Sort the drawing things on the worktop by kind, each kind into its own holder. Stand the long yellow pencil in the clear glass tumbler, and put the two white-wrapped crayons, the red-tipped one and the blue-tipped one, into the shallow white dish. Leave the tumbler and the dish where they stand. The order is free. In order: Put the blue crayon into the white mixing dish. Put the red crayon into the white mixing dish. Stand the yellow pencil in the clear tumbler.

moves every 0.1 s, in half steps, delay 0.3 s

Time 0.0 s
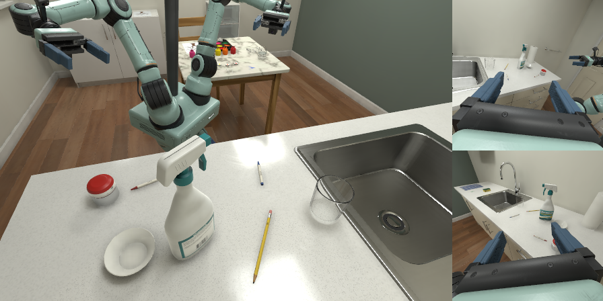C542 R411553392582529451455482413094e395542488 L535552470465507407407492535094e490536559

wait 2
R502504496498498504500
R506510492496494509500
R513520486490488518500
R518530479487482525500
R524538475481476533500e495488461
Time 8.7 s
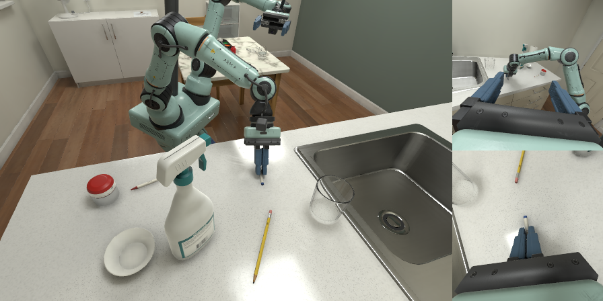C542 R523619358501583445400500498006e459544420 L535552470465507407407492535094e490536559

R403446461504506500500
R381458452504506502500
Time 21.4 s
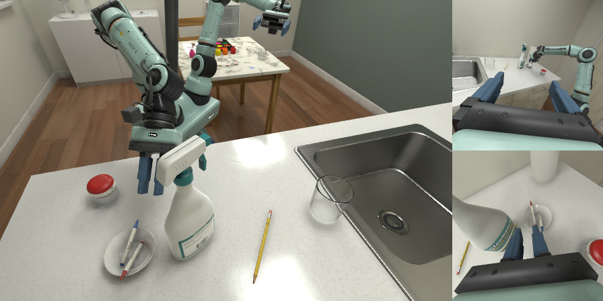C542 R461593320490568427401501514021e421537420 L535552470465507407407492535094e490535559

R642508549504510500500
R645516537504510500500
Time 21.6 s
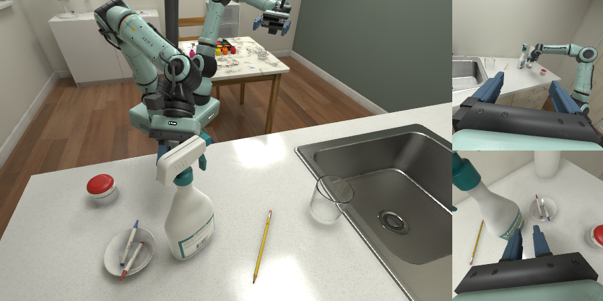C542 R473591328488569429402501517025e427537421 L535552470465507407407492535094e490535559

R644526520504510500500
R639534500504510500500
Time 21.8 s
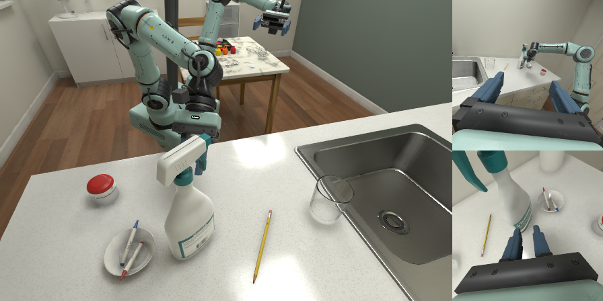C542 R484591332486570430402501520025e436537421 L535552470465507407407492535094e490535559

R629548477504510500500
R616560456505510498505
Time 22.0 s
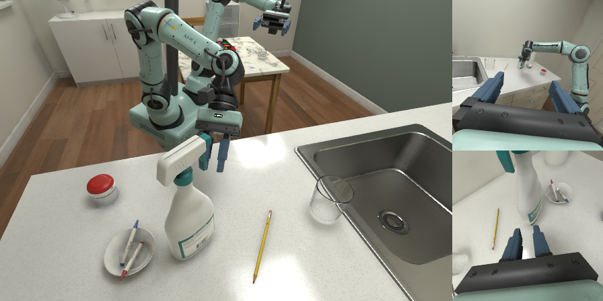C542 R493592334484570431402500522025e442538422 L535552470465507407407492535094e490535559

R597572439505510498500
R580580430503508497500
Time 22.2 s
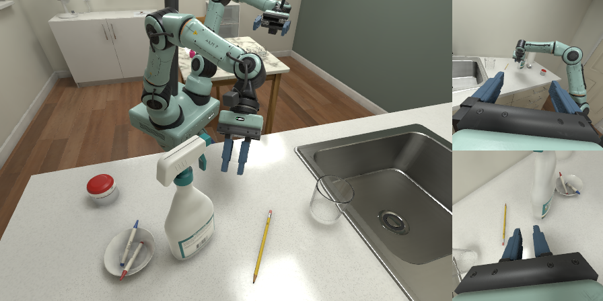C542 R504594333482571432403500525025e455541422 L535552470465507407407492535094e490535559

R556580435503506499500
R536572446503506499500
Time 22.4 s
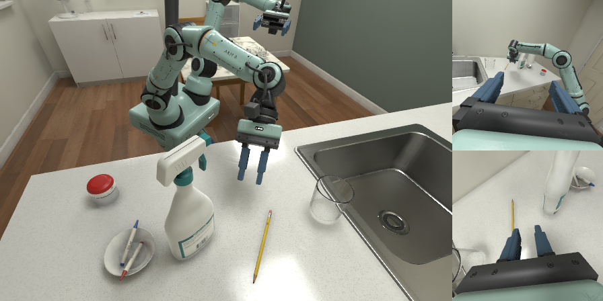C542 R515600328480573434404500529030e472554418 L535552470465507407407492535094e490535559

R518554462
R508536475
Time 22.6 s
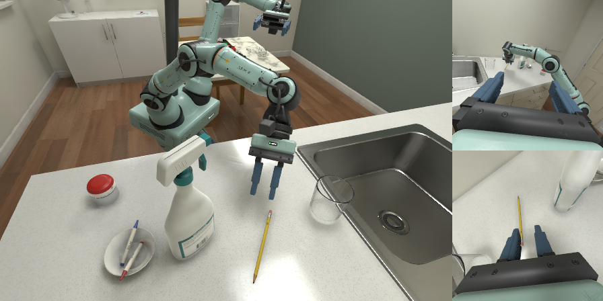C542 R519605324479573435405500531030e476559415 L535552470465507407407492535094e490535559

R503520488
hold
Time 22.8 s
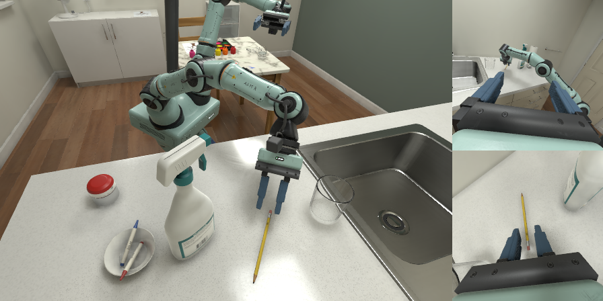C542 R522611319478574436405500532030e481569410 L535552470465507407407492535094e490535559

hold
hold
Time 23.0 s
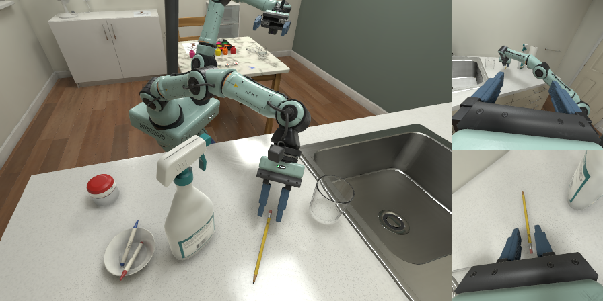C542 R522614318478574436406500533030e482575408 L535552470465507407407492535094e490535559

hold
hold
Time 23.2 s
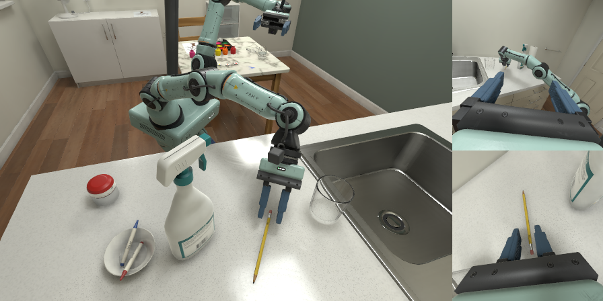C542 R522614317478574436406500533030e482576408 L535552470465507407407492535094e490535559

R500506500
R500512500
R500520500
R499526502
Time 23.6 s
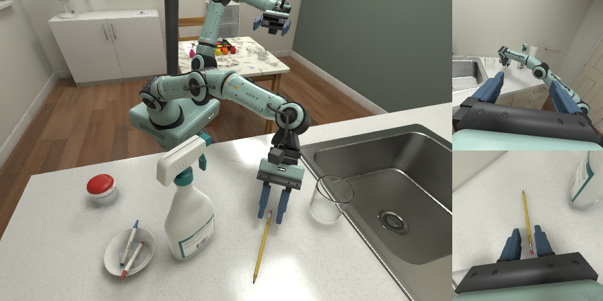C542 R522615317478574436406500533030e482576408 L535552470465507407407492535094e490535559

R497524501
R497518501
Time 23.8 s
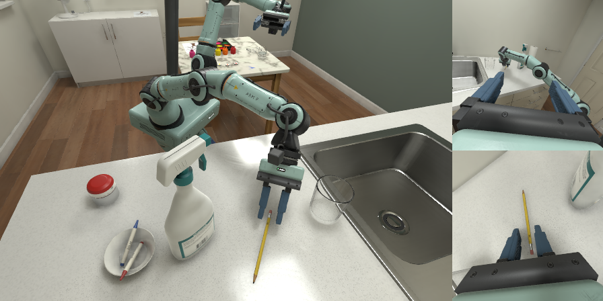C542 R522615317478574436406500533030e482575408 L535552470465507407407492535094e490535559

R500510500
hold
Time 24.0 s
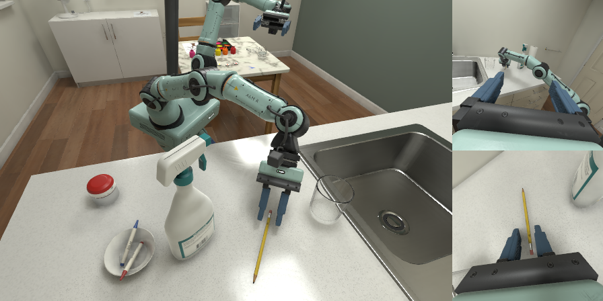C542 R522617317478574436406500533030e483575408 L535552470465507407407492535094e490535559

hold
R500502500500502500470
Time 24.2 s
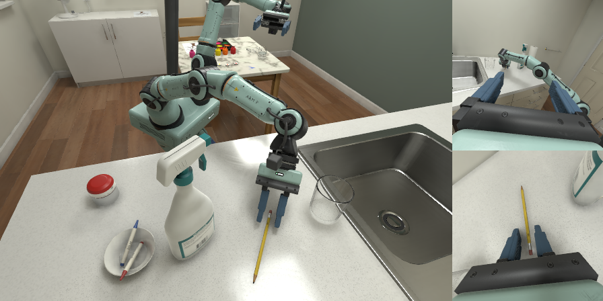C542 R522619317478574436406500533030e482575408 L535552470465507407407492535094e490535559

hold
hold
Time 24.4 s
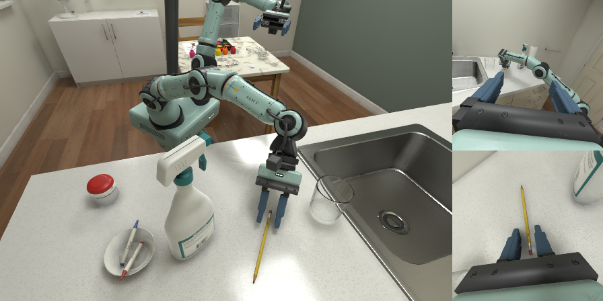C542 R522619317478574436406500533030e483575408 L535552470465507407407492535094e490535559

hold
hold
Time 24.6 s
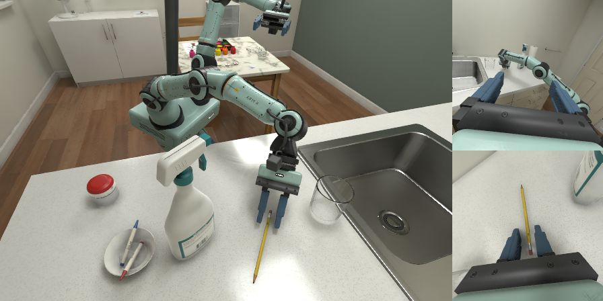C542 R522619318478574436406500533028e483575408 L535552470465507407407492535094e490535559

hold
R496494500
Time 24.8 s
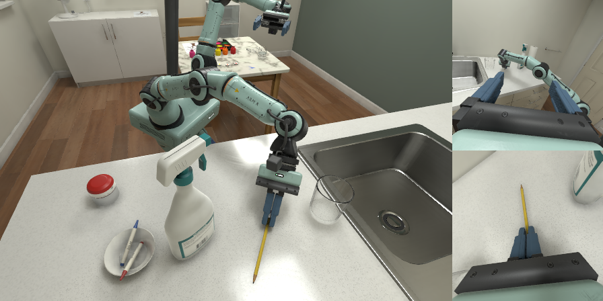C542 R522620318477574436406500534005e483575408 L535552470465507407407492535094e490535559

R493488501501500498500
R487476505502502494500
R483466510505504489500
R483456519507508479500
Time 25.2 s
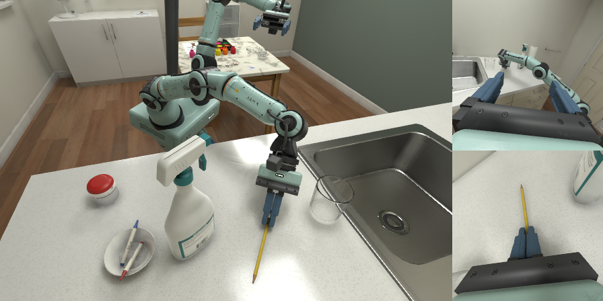C542 R522619318477574436406500534005e482575408 L535552470465507407407492535094e490535559

R486448527510512472500
R496442535511516463500
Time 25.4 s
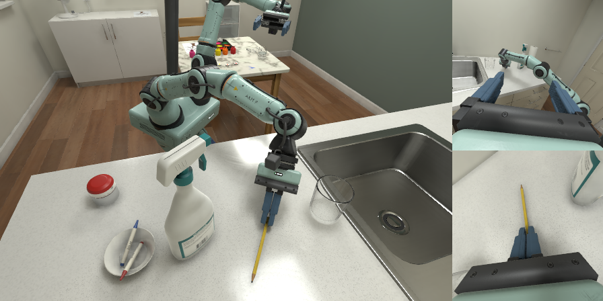C542 R521618318478574437406501534005e481572409 L535552470465507407407492535094e490535559

R505440544513518458500
R519438553515520454500
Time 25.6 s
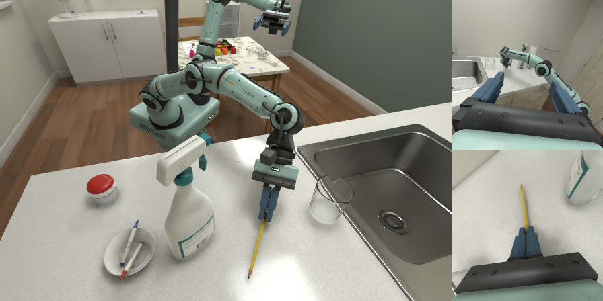C542 R520614319481577439407506536005e478567410 L535552470465507407407492535094e490535559

R526438557516520452500
R535438561516520452500
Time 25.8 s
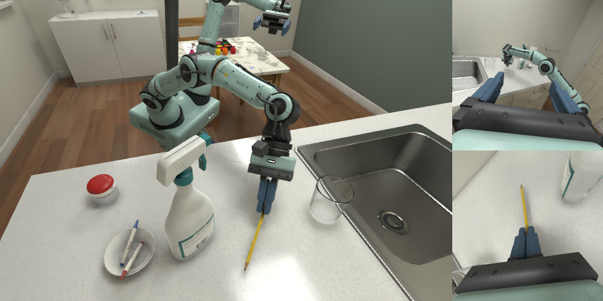C542 R519610321485579441409512539005e476564410 L535552470465507407407492535094e490535559

R540440558515520454500
R548442557515520454500
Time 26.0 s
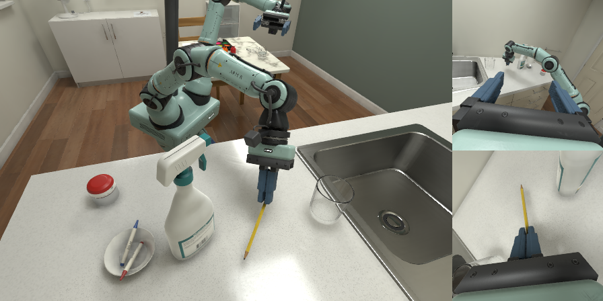C542 R521604326494583445415524546005e471557412 L535552470465507407407492535094e490535559

R550442552515520454500
R553442544514520452500
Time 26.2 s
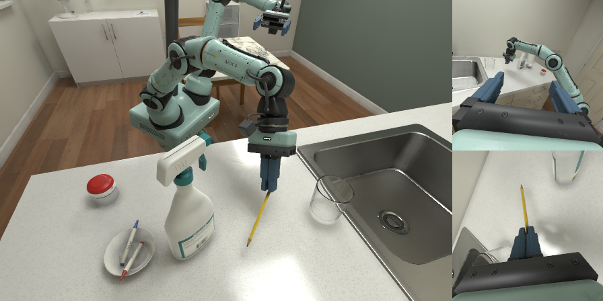C542 R524599331502586448421534552005e468554414 L535552470465507407407492535094e490535559

R557442539514520452500
R559440534516520452500
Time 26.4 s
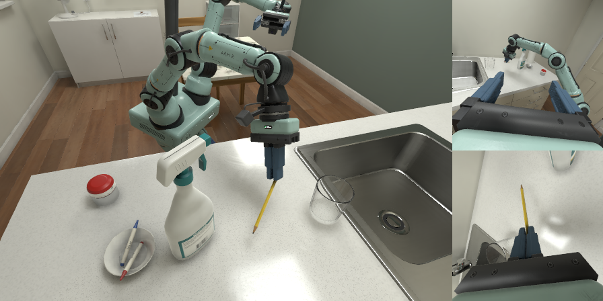C542 R528595335510587451429541557005e467552415 L535552470465507407407492535094e490535559

R564440529516520452500
R567440522516520452500
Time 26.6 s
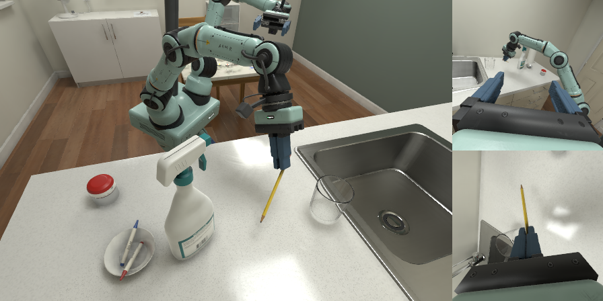C542 R531591338517586453436546561005e466551416 L535552470465507407407492535094e490535559

R569440516514520452500
R573440513513520453500
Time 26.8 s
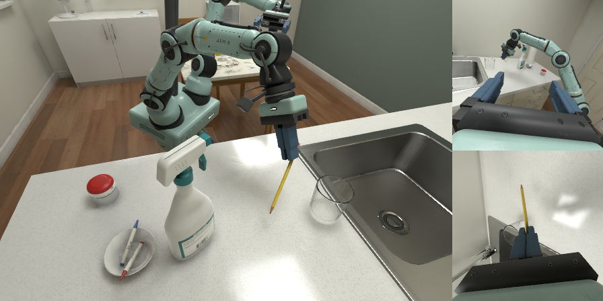C542 R537585341528585455449553568005e465550416 L535552470465507407407492535094e490535559

R574442510513520453500
R572446509513520453500
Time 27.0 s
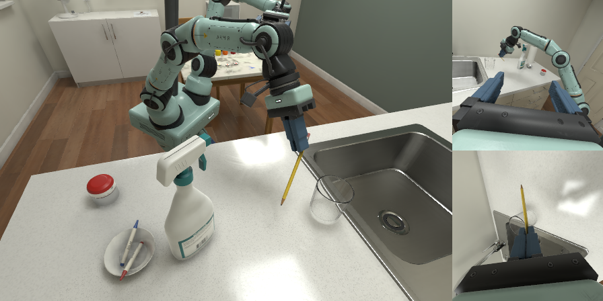C542 R542581343537582457460556572005e466551416 L535552470465507407407492535094e490535559

R568454505513520453500
R557464504513518458500
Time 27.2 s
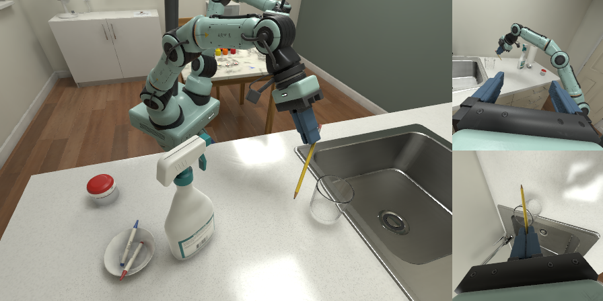C542 R548576344545578457471558576005e468552416 L535552470465507407407492535094e490535559

R547478502511514463500
R532490502507510473500
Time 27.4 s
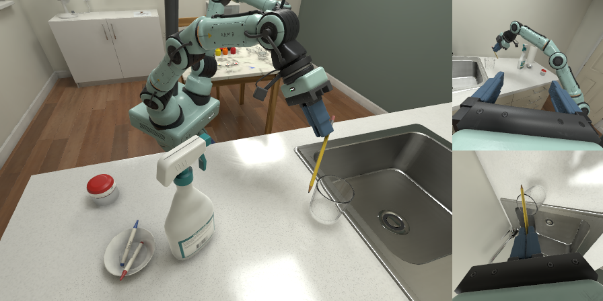C542 R554572344552574457483558580005e470554416 L535552470465507407407492535094e490535559

R519498501506506481500
hold
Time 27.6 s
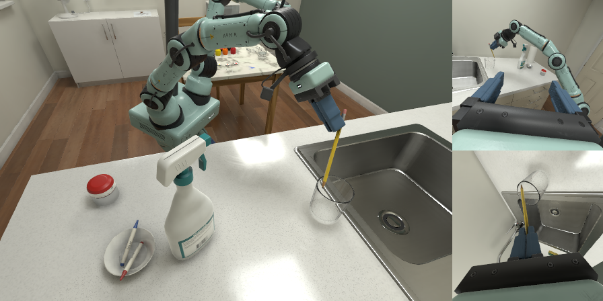C542 R558569345558569456494557582005e470554416 L535552470465507407407492535094e490535559

hold
hold
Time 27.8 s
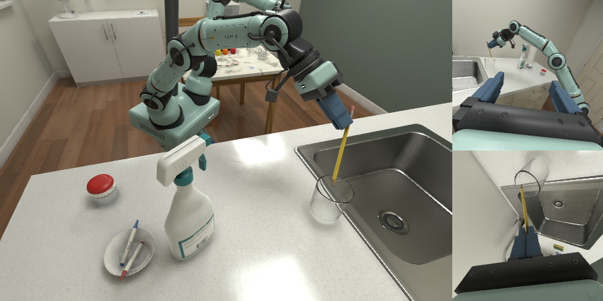C542 R561568345562565456501556583005e469553416 L535552470465507407407492535094e490535559

hold
R498510499500502500500
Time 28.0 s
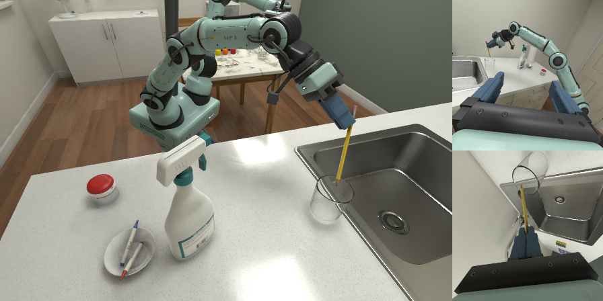C542 R562568345564563456503555584005e469553416 L535552470465507407407492535094e490535559

R499522497
R499546493
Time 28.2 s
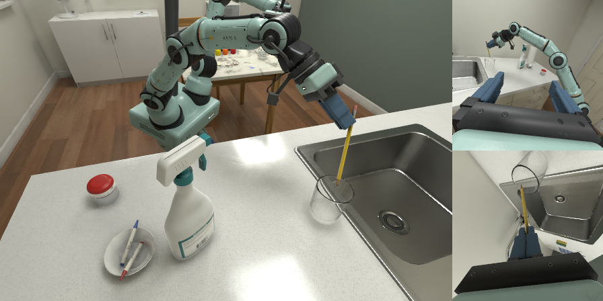C542 R562568345564563456503554584005e469553416 L535552470465507407407492535094e490535559

R498568488500502500500
R495586485
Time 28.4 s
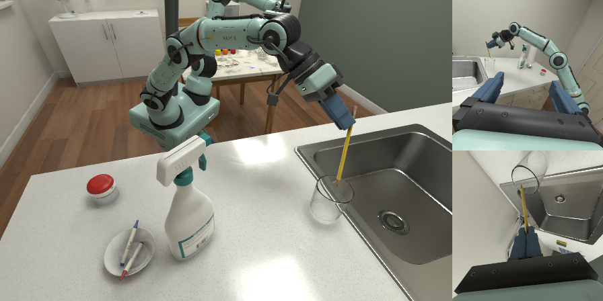C542 R561569345564563456504555584005e468552416 L535552470465507407407492535094e490535559

R494592482
R494586484
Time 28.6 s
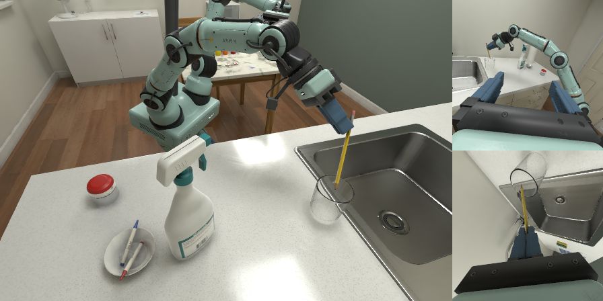C542 R561574344563563456504555584005e467551416 L535552470465507407407492535094e490535559

R497572488
R497552492
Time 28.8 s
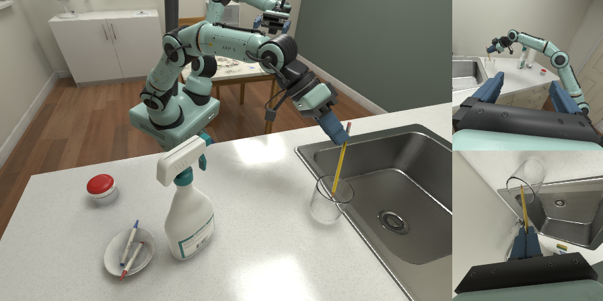C542 R561581342563563455505555584005e466551416 L535552470465507407407492535094e490535559

R498532495500500500510
R499516497500500500509
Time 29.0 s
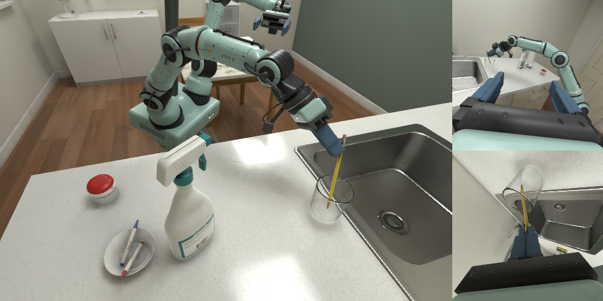C542 R561588341563563455505554584005e465551415 L535552470465507407407492535094e490535559

hold
hold
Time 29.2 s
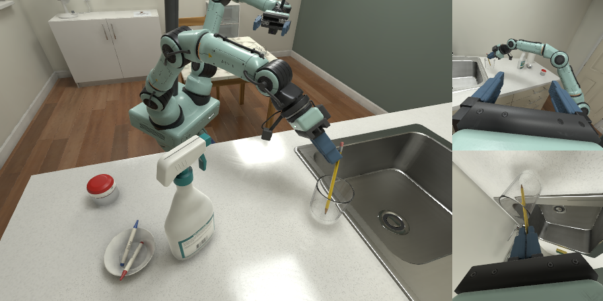C542 R560590341563563455505554584005e465551415 L535552470465507407407492535094e490535559

R500502500
hold
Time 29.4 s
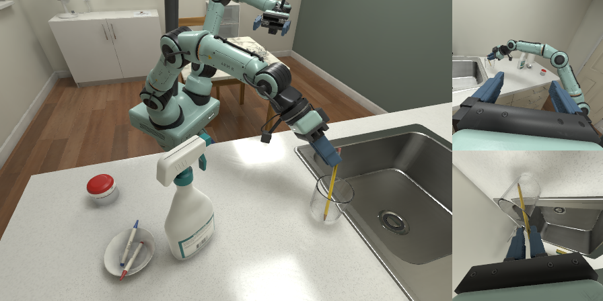C542 R560592341563563455505555584014e465551414 L535552470465507407407492535094e490535559

hold
R494496500
R484488502499500502500
R466472507500500504500e477478514
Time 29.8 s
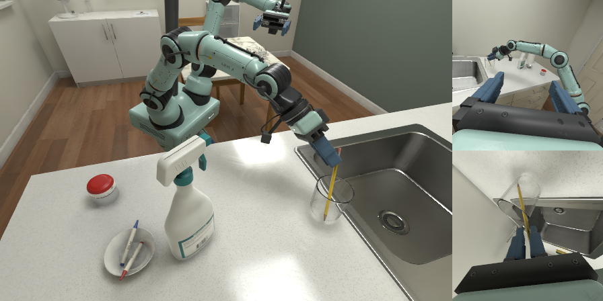C542 R560592341563563455505555584014e465552414 L535552470465507407407492535094e490535559

R448456515503500508500e464468517
R427436528510500513500e451460523
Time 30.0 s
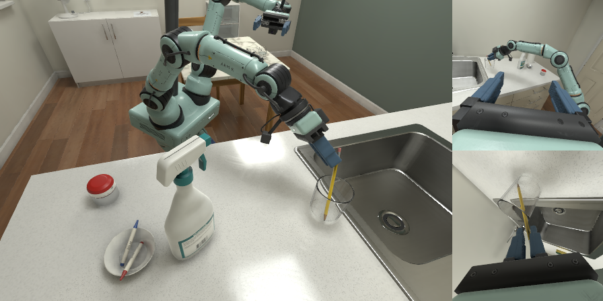C542 R560592341563563455505555584014e465551414 L535552470465507407407492535094e490535559

R416422540514500519511
R410412553517500522500
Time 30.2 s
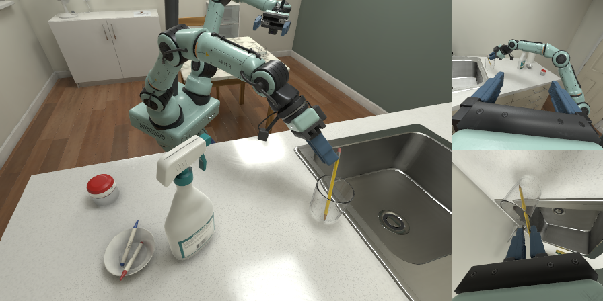C542 R557590341562564455504555584014e464550415 L535552470465507407407492535094e490535559

R411408560516500524536
R421414558516500524500
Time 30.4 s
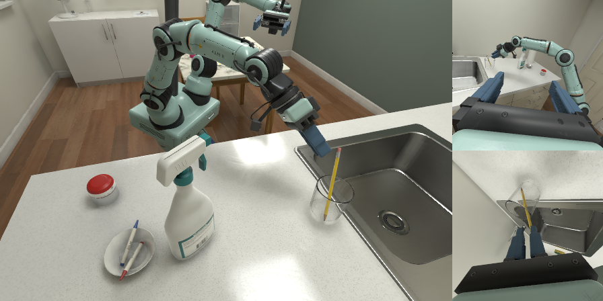C542 R550583345559568458501552586026e458545418 L535552470465507407407492535094e490536559

R432426552513500521538
R451446538511500515500
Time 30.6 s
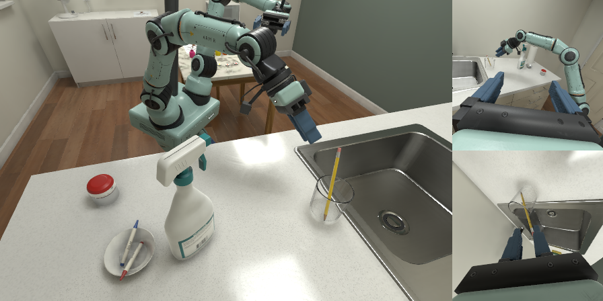C542 R543575349555574461498548588055e454542420 L535552470465507407407492535094e490536559

R467464527508500512500
R481480514
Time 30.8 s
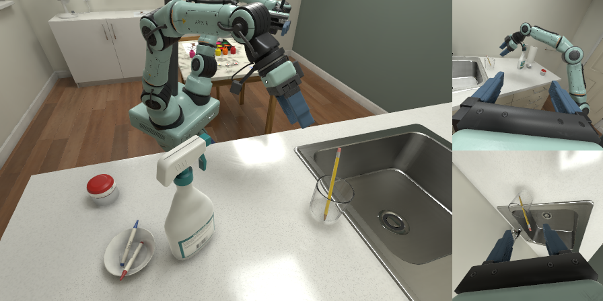C542 R537569354551578464496544590092e451541421 L535552470465507407407492535094e490536559

hold
hold
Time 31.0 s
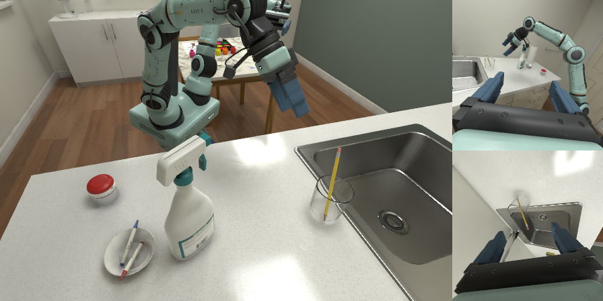C542 R534566356548581466494542591093e450540421 L535552470465507407407492535094e490536559

hold
hold
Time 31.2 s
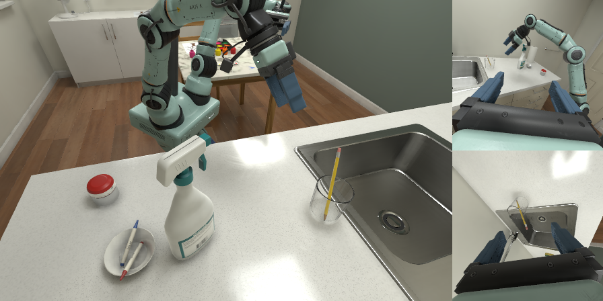C542 R533564357547582467494541591093e451540422 L535552470465507407407492535094e490536559

hold
hold
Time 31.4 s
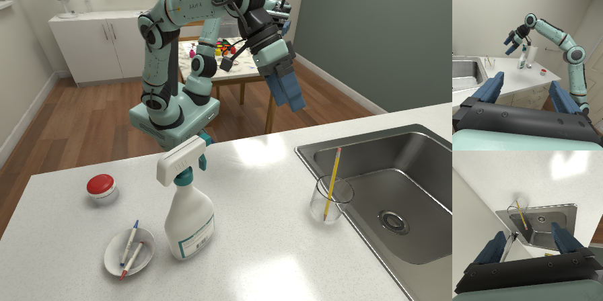C542 R533564357546582467493541591093e451540422 L535552470465507407407492535094e490536559

hold
hold
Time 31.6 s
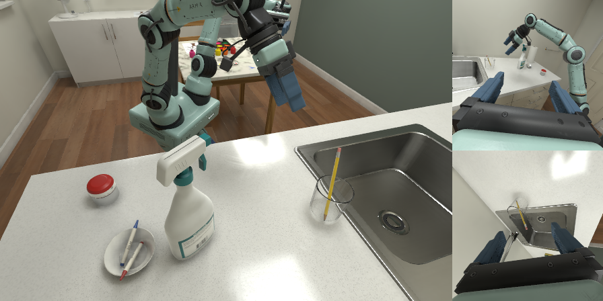C542 R533564357546582467493540591093e451540422 L535552470465507407407492535094e490536559

hold
hold
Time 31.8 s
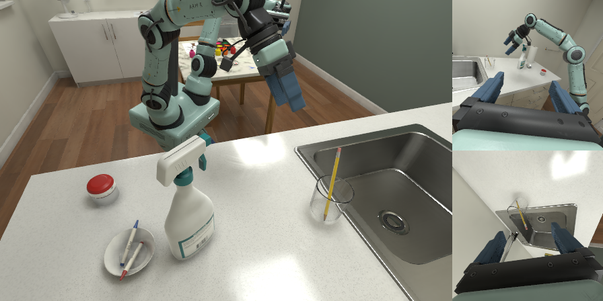C542 R533564357546582467493540591093e451540422 L535552470465507407407492535094e490536559

hold
hold
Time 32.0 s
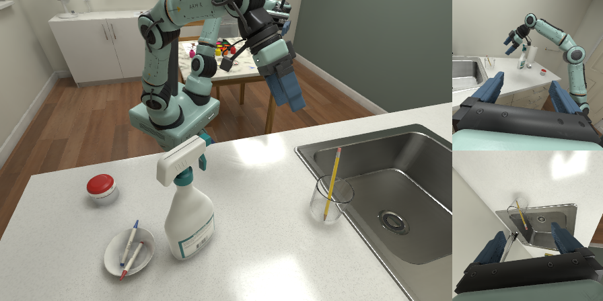C542 R533564357546582467493540591093e451540422 L535552470465507407407492535094e490536559

done
